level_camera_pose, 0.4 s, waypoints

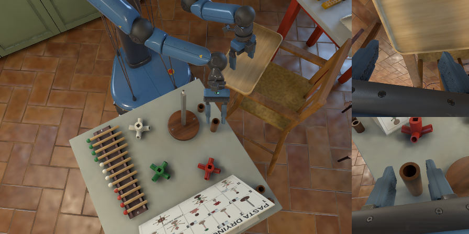R 127 976 380, -2 50 -87, -100 0 2, 48. L 262 1012 676, 12 97 -23, 81 4 58, 94. Base. Camera 1859, -3 93 38, 100 3 0
R532744345498550413400500502048 L565753419512597477581504558094 B500500500

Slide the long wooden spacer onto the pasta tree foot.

R532748344498549413400501502024
